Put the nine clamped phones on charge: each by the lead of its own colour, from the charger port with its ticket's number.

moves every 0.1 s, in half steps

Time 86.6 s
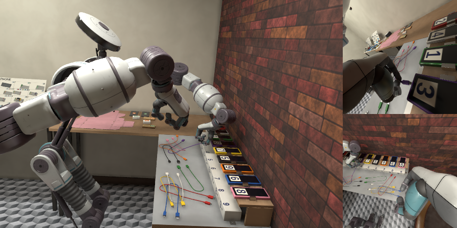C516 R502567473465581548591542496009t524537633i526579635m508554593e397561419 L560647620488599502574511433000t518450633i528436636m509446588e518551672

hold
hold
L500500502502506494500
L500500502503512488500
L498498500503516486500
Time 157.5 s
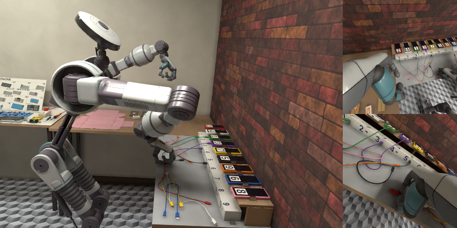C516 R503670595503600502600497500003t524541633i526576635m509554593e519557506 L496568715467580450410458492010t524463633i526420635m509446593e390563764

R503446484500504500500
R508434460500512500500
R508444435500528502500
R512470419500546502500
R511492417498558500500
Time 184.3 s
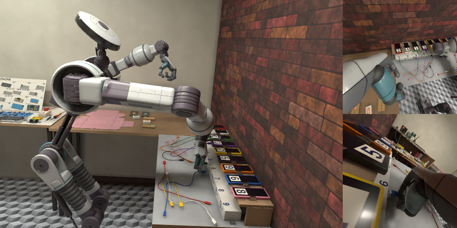C516 R550666570491597478477477405000t522548634i528565636m508554587e523560522 L496568715467580451410458492010t524463633i526420635m509446593e390563764

hold
hold
hold
R506500500
R512500499502502502500
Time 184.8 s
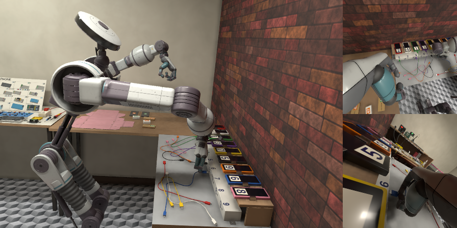C516 R551666570490597478476476406000t522548634i528565636m508554587e523561523 L496568715467580450410458492010t524463633i526420635m509446593e390563764

R514500499504502502500
R512500499
R510500499
R508500502
R510500501
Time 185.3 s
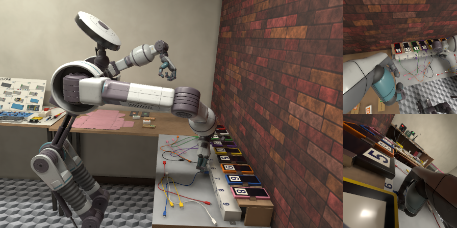C516 R554667570489597480475478406000t522548634i528565636m508554587e523561523 L496568715467580450410458492010t524463633i526420635m509446593e390563764

R516500501
R520500499
R524498499t503505497i501495497
R526498501i501494497
R528500500t504505497i501493496
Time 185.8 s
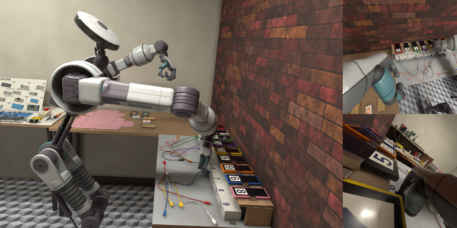C516 R556666570490597480475478406000t520549634i528567636m508554587e523561524 L496568715467580451410458492010t524463633i526420635m509446593e390563764

Rt504506497
Rt505506497i502492496
Rt505507496i502491495
Rt505507496i502490495
hold
R516500497t505503497i501495496m500500501
R512500497t504494500i500505498m500500503
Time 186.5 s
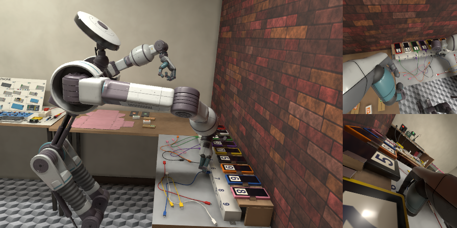C516 R556666571490597480475478406000t520549634i527567636m509554588e523561525 L496568715467580450410458492010t524463633i526420635m509446593e390563764

R508500498t504488500i499511499
R504500498t504487500i499512499m500500503e500492502
R496500498t505489500i499509500m500500503
R494498500t505491501i499503500
R490492501t502498500
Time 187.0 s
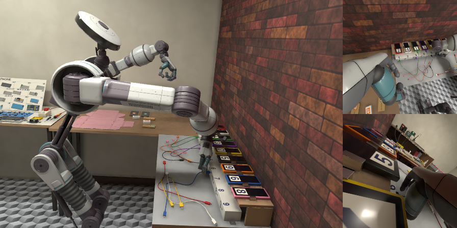C516 R556666570490597480475478406012t525534633i526580635m509554592e523560524 L497568715467580450410458492010t524463633i526420635m509446593e390563764

R488482503t500502500
R482468501500502500500t499503500
R474462493500504500500e497456484
R470470470502514498500e494446472
R467486444502526496500e489464447
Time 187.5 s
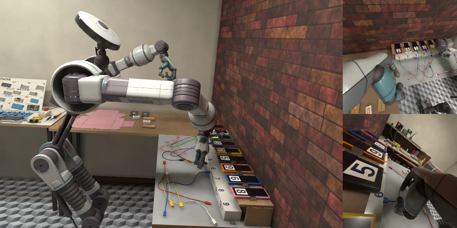C516 R550659566490598481468479408010t524537633i526580635m509554592e522552520 L496568715467580450410458492010t524463633i526420635m509446593e390563764

R461498418502540496500
R457502404502552494500
R457502402504558492500
R457500408504562492500
R459500414504562494500e454500392
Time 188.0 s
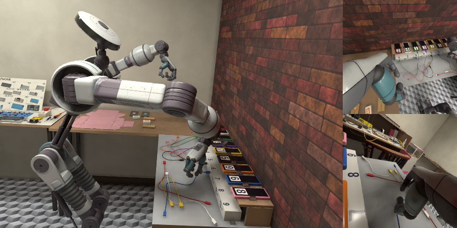C516 R540659545490599488430484430009t524537633i526580635m509554592e514551493 L497568715467580450410458492010t524463633i526420635m509446593e390563764

R461500416504562496500e444510387
R461500412504562496500e436518385
R459502408504560498500
R461502412504552498500
R463504418502544498500
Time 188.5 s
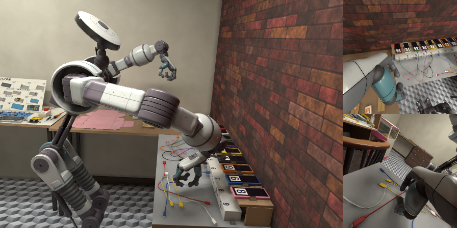C516 R530659522490599496403489476009t524537633i526580635m509554592e497553463 L496568715467580450410458492010t524463633i526420635m509446593e390563764

R468510432502534500500
R475520447502524500500
R484530467502514500500
R493534482e496510496
R498524494
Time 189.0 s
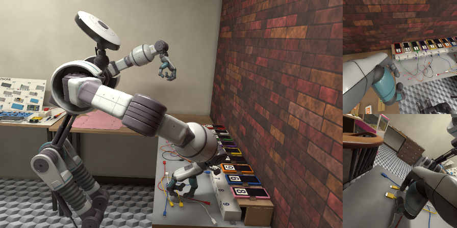C516 R524665509490599500401490496009t524537633i526580635m509554592e486556452 L496568715467580450410458491010t524463633i526420635m509446593e390563764

hold
hold
hold
R501508486498500500500
R503518476
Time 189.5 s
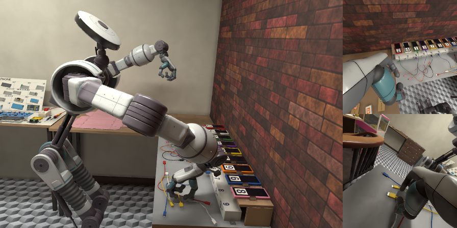C516 R524666508490600499401490496009t524537633i526580635m509554592e487556452 L496568715467580450410458492010t524463633i526420635m509446593e390563764

R501522478
R501520486500498500500
R500520494
R500518498
R500510500
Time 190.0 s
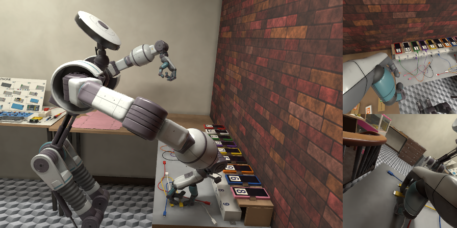C516 R524672505490599499401490495009t524537633i526579635m509554592e487559452 L496568715467580450410458492010t524463633i526420635m509446593e390563764

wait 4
Rt499500500
hold
Ri500500501
hold
hold
hold
Rt500502500i500497500
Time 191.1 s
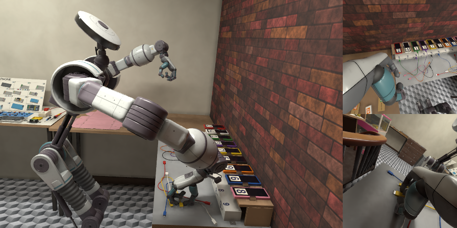C516 R525672505490599499401490495008t524538633i526579636m509554592e487559452 L496568715467580450410458492010t524463633i526420635m509446593e390563764

Rt500504501i500495500
Ri501494500
Rt501503501i501495500
Rt500498500i500499500
Rt501506496i501493496m500500499
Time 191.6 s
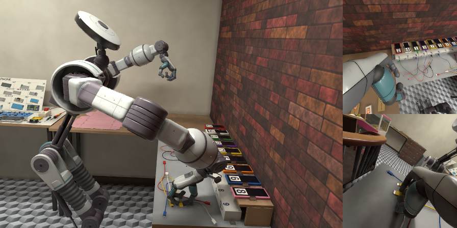C516 R524672505490599499401490495003t524540634i527574636m509554592e487559452 L496568715467580450410458492010t524463633i526420635m509446593e390563764

Rt502515492i503485491m500500496
Rt503523487i504479486
Ri504480488m500500496
Rt503523488i504478487m500500496
Rm500500496
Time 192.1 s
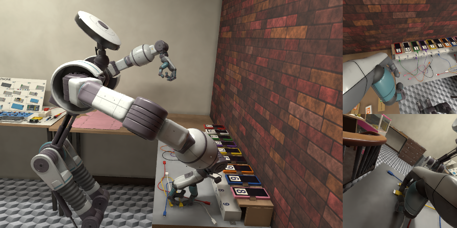C516 R525672505490599499401490495001t525542633i528573635m509554587e487559452 L496568715467580450410458492010t524463633i526420635m509446593e390563764

Rm500500496
Rm500500496
hold
Rm500500496
hold
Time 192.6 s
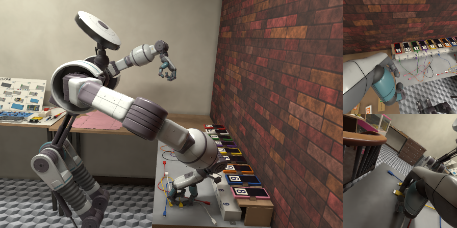C516 R524672505490599499401490495001t525542633i527573635m509554581e487559452 L496568715467580450410458492010t524463633i526420635m509446593e390563764

R500502500
Rm500502498
hold
R498502502
R497500510
R495496520
R494492528
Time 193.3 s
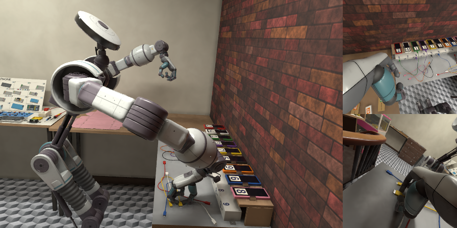C516 R524672506490599499401490495002t524542633i527573635m509556578e487559453 L496568715467580450410458492010t524463633i526420635m509446593e390563764

R496484530
R495474526t503524487i505477486
R499458520500494500500
R503440516502482500500e506466506
R509436522504466500500
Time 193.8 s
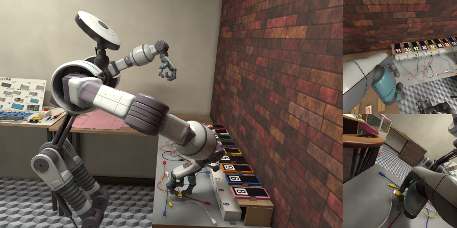C516 R523662513491600499401490489002t524542633i527572636m509556578e488555453 L496568715467580451410458492010t524463633i526420635m509446593e390563764

R518446535504454500500
R525464549502446500500
R529482552502442498500
R529492550502442498500e545482556
R525500549502444498500e541484554
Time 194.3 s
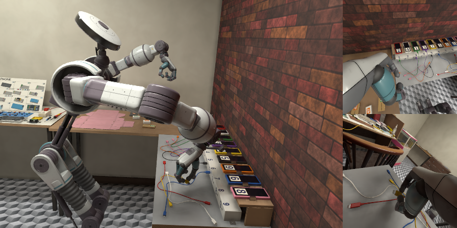C516 R529653525493600498418493443002t524542633i527572636m509556578e498549465 L497568715467580451410458492010t524463633i526420635m509446593e390563764

R525506547502444496500e537492550
R525516545502444496500e533496546
R527522545502444498500e531498546
R531524544502446498500e529500546
R530528540502450496500e527502547
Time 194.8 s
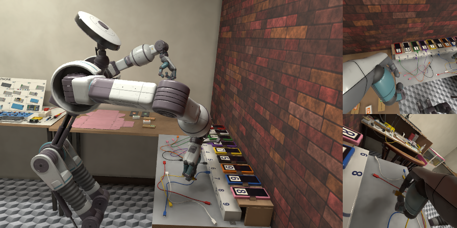C516 R537658537496600497458496409002t524542633i527573636m509556578e507548479 L496568715467580451410458492010t524463633i526420635m509446593e390563764

R530528532502460496500
R533524524502470496500
R537522518502480498500
R541518514500488498500
R543516510
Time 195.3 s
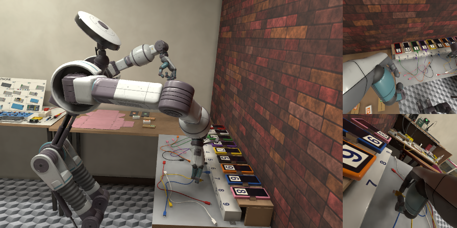C516 R545664544498600498482498402002t524542633i527573636m509556578e512550487 L496568715467580451410458492010t524463633i526420635m509446593e390563764

R542516506
R540514502
R532508500
hold
R502500500
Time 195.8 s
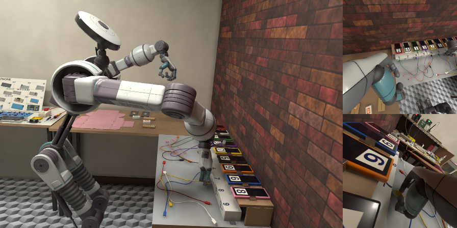C516 R555667545499600498483498401002t524542633i527573636m509556578e514552491 L497568715467580451410458492010t524463633i526420635m509446593e390563764

hold
R500500500
R502500500498498498500
R504500500494494496500
R504500500492490494500
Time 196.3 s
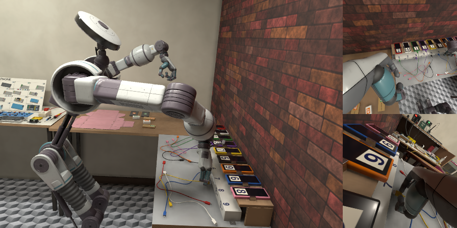C516 R555667545501600496485496401002t524542633i527573636m509556578e514552492 L496568715467580450410458492010t524463633i526420635m509446593e390563764

R506500500488486493500
R506500500486486493500
R506498500490490495500
R506498500494494496500
R508500498
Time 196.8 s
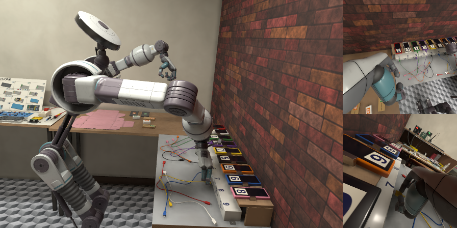C516 R557667544507599487494487401002t524542633i527573636m509556578e516551496 L496568715467580450410458492010t524463633i526420635m509446593e390563764

R510502499
R512500499
R510500501
hold
R506500502
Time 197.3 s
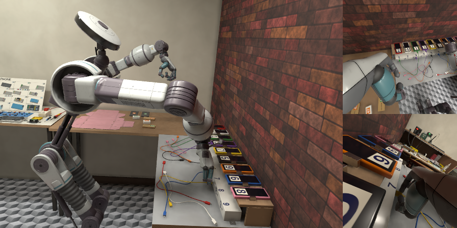C516 R559667544507599487495487401002t523542633i527573636m509556578e516551497 L496568715467580450410458492010t524463633i526420635m509446593e390563764

hold
hold
R508498502
R512498501
hold
hold
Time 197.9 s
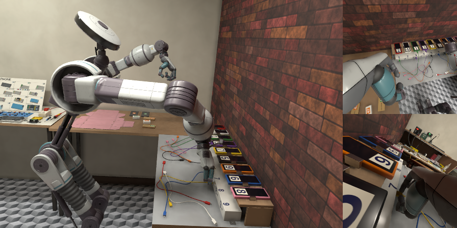C516 R560667544507599487495487401001t522543633i527573636m509556578e516551497 L496568715467580450410458492010t524463633i526420635m509446593e390563764

Ri506476484
hold
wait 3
R502502500
hold
hold
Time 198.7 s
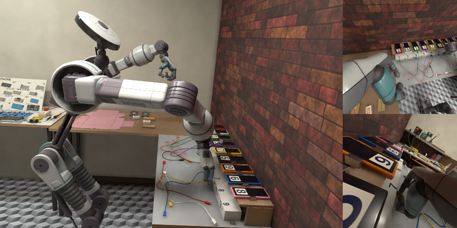C516 R560667544507599487495487401001t522543633i527573636m509556578e516551497 L496568715467580450410458492010t524463633i526420635m509446593e390563764

hold
R500500500
hold
hold
hold
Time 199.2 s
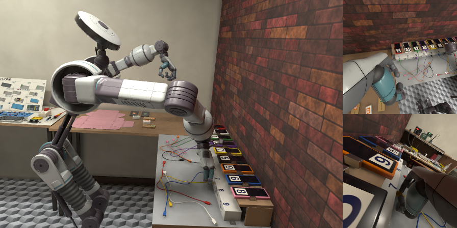C516 R560667544507599487495487401002t522543633i527573636m509556578e516551497 L496568715467580450410458492010t524463633i526420635m509446593e390563764

R500500500
hold
hold
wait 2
Rt504514494i503486492
Rt500501499i500498499
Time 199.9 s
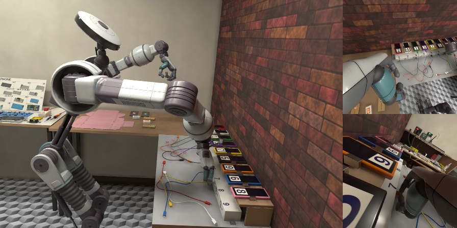C516 R559667544507599487495487401002t523542633i527573636m509556578e516551497 L496568715467580450410458492010t524463633i526420635m509446593e390563764

Rt500499500i500501500
hold
Rt500499500i500501500
Rt500499500i500501500
Rt500495500i499504500
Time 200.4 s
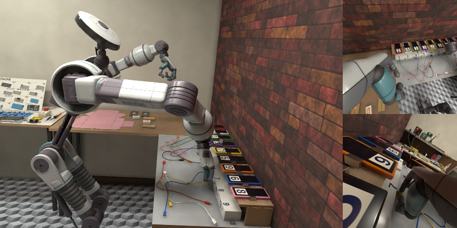C516 R560667544507599487495487401005t522540633i526575637m509556578e516551497 L496568715467580450410458492010t524463633i526420635m509446593e390563764

Rt501494500i499506499m500499506
Rt502496500i500504499m500497509
Rt501500500i500501499m500499510
Rt501502500m500500508
Rm500501506
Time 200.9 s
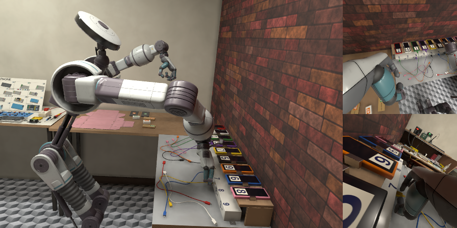C516 R560667544507599487495487401010t524537633i526580636m509554589e516551497 L496568715467580450410458492010t524463633i526420635m509446593e390563764

R498500500502500500500m500500504
R496500500504502504500
R494502498508504506500
R490502499512504507500
R486502497512504507500
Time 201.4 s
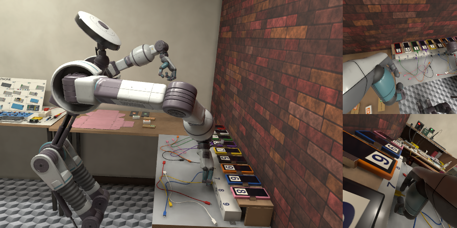C516 R558667544503600493493494400009t524538633i526579636m509554593e515552494 L496568715467580450410458492010t524463633i526420635m509446593e390563764

R486500499510502507500
R488500499508502506500
hold
hold
hold
hold
